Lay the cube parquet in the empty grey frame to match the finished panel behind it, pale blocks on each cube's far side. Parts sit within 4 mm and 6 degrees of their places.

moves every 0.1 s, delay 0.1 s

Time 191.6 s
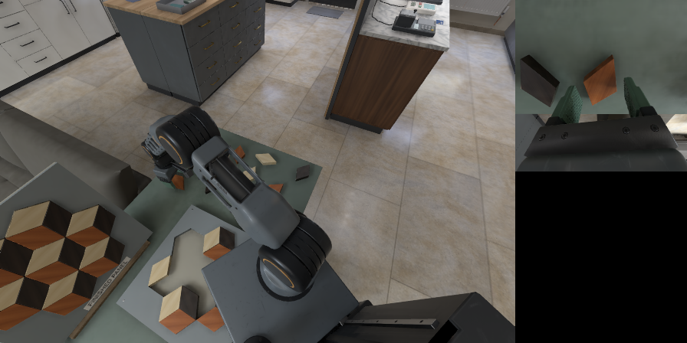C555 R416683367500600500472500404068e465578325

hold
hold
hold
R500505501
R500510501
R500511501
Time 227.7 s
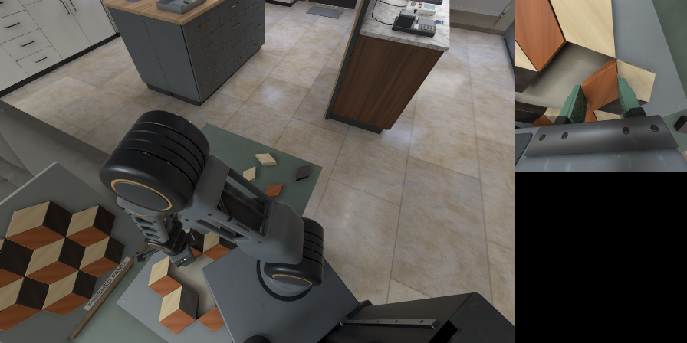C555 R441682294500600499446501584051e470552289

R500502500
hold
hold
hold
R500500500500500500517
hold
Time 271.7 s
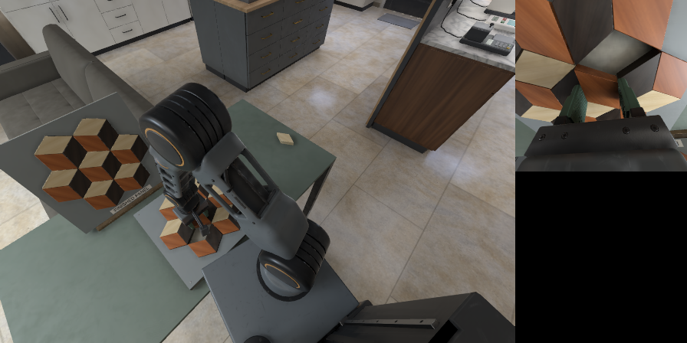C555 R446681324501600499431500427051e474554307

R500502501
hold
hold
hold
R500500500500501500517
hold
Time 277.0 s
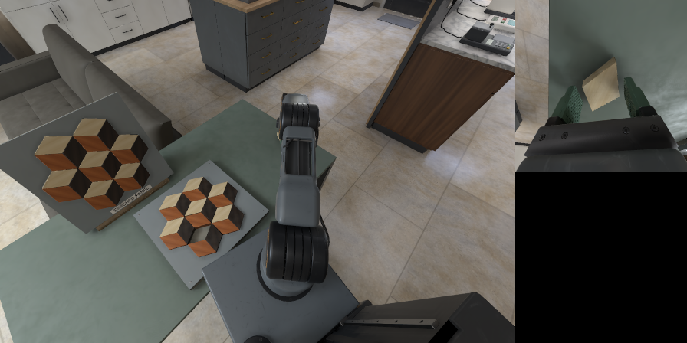C555 R532687429500600500479499402068e526595355

hold
R500500499500500500480
hold
hold
hold
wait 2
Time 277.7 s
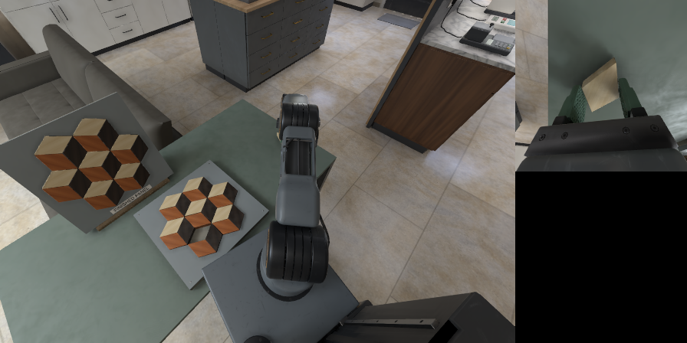C555 R532687429500600500479499402051e526595355

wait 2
R499493500
R499485499
R496476494500502500500
R491473487500505500500
R482475476500510500500
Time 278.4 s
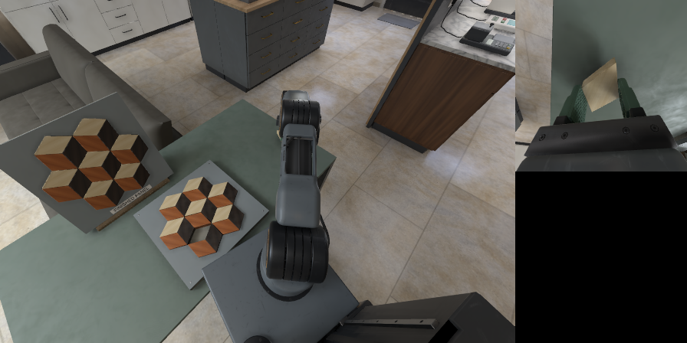C555 R531680427500600500477500403051e524586353

R475480465500514500500
R470489458499516500500
R469496456499517500500
R469500456499517500500
R469500456500517500500
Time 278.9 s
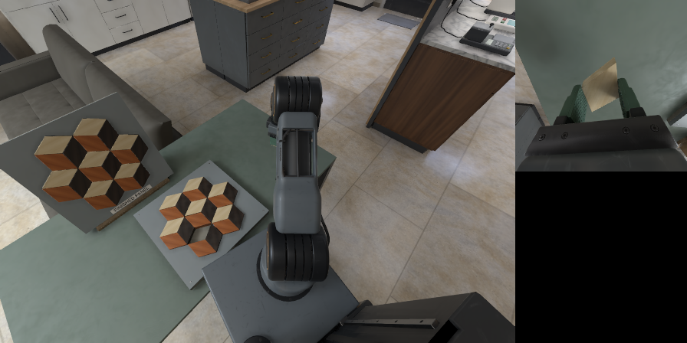C555 R516673406500600500450500413051e517566342

R468500455500518500500
R468500455499518500500
R468500455499517500500
R469500456499517500500
R469500455500517500500
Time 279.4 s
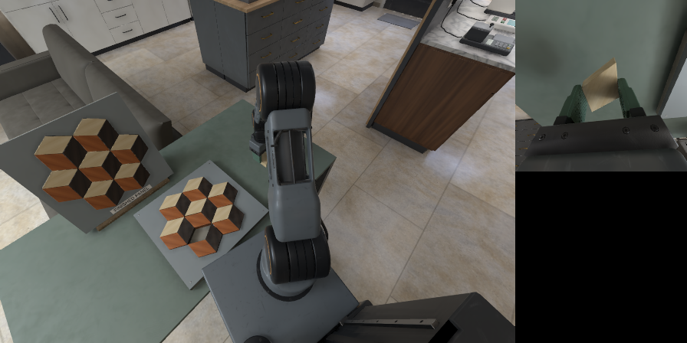C555 R501673385501600500428500431051e508555332

R468500455500518501500
R468500456500517501500
R468500456499517500500
R469500456499517500500
R468500455499518500500
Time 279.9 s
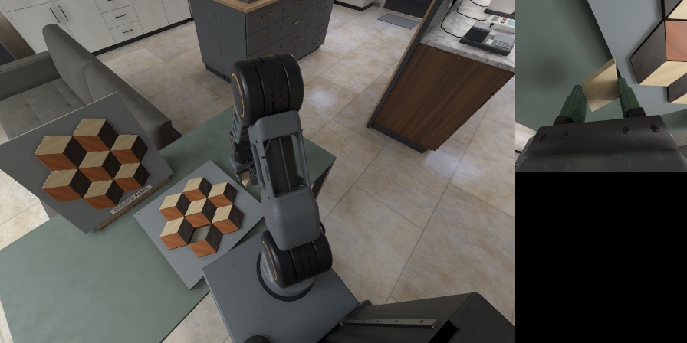C555 R485673362501600499410501456051e500549321

R468500456500518501500
R468499456500517501500
R468500456499517501500
R468500456499518500500
R468501456499518500500
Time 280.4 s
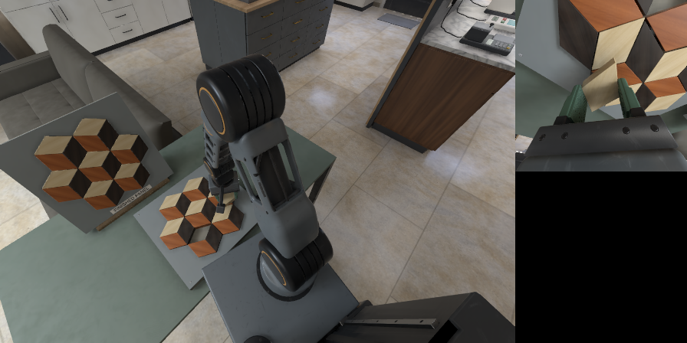C555 R469673338501600499401500487051e491546310

R468502456500517500500
R469504457500516501500
R471507460499515501500
R476507467499513501500
R481507476499510500500
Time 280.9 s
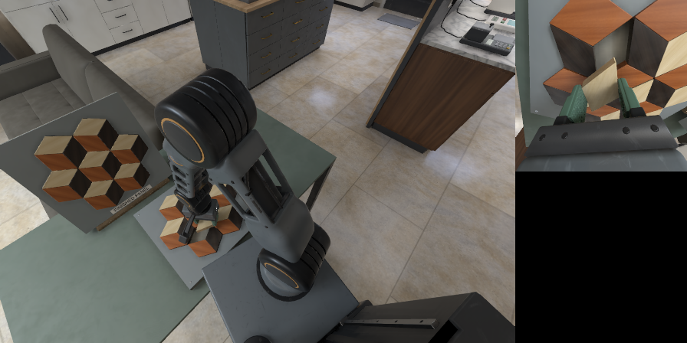C555 R454675317501600499401501516051e481546300

R488505486499506500500
R494504494
hold
R499501500
hold
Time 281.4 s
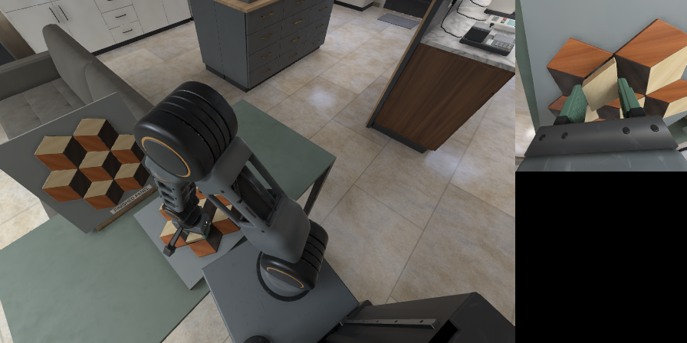C555 R449677311500600499403501523051e478548299

hold
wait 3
R500502500
R500504500500501500500
R500506500
R500506500
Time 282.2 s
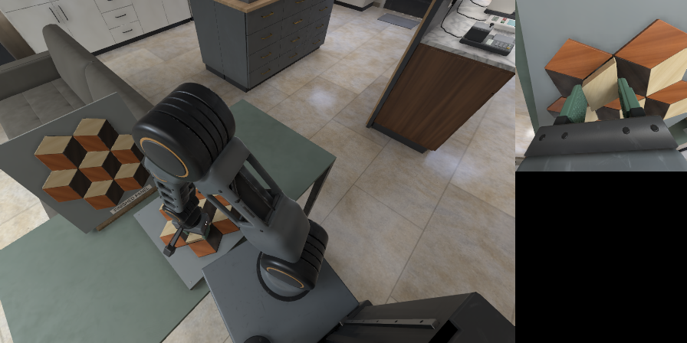C555 R449678311501600499403501524051e476549299

R501507500
R500507500
R500507500
R500505500
hold
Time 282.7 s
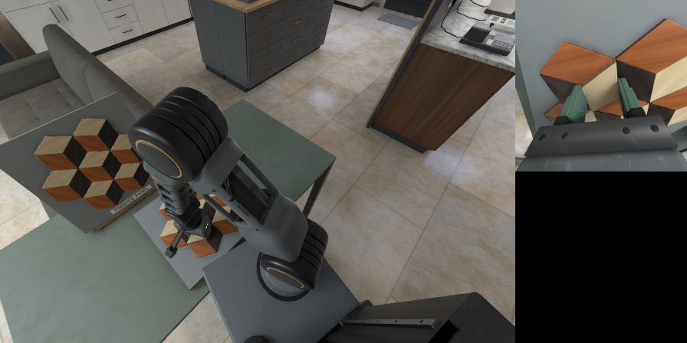C555 R450682311501600499403501524051e474551300

hold
R500500500
hold
R500500500500500500517
hold
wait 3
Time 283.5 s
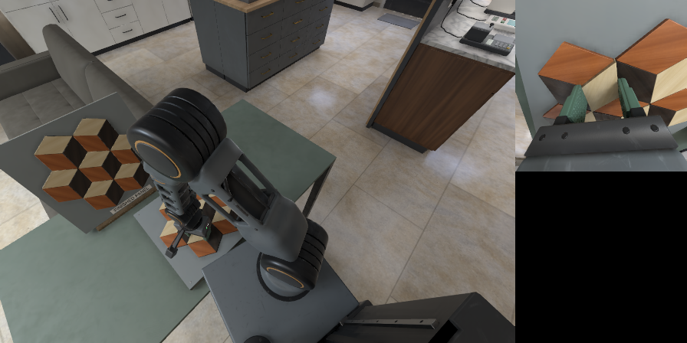C555 R449682311500600499403501524060e474551300

hold
hold
hold
R500494500500500500526
R500486501
R497475506500499500500
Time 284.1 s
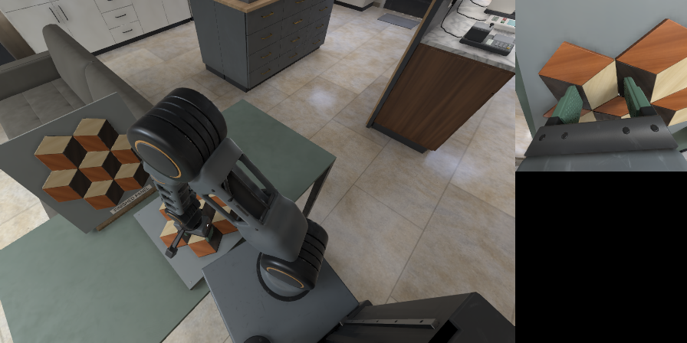C555 R449680311500600499403501524068e476550299

R494467513500497500500
R489460522501496500500
R486457528501495500500
R487458527500495500500
R489462522500496500500
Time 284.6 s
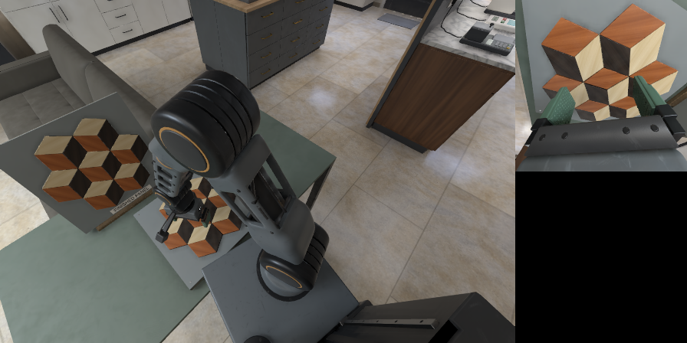C555 R444662321500600499402500518094e488542297

R493471514
R496481507
R498491503
hold
hold
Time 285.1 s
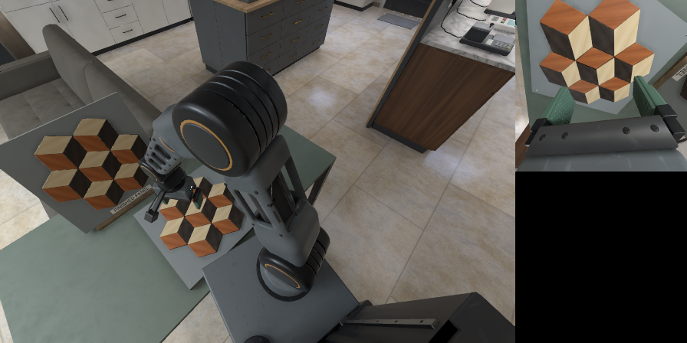C555 R442650326500600499401500515094e492540295

hold
hold
hold
hold
hold
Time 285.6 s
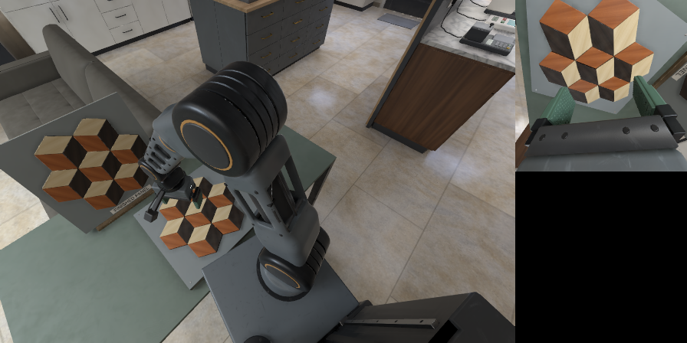C555 R442650326500600499401500515094e492540295

hold
hold
hold
hold
hold
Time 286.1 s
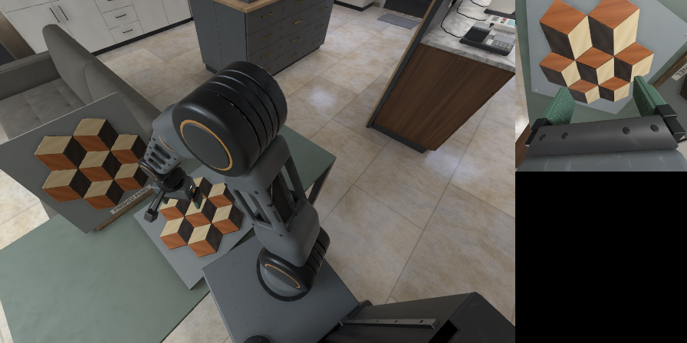C555 R442650326500600499401500515094e492540295

done
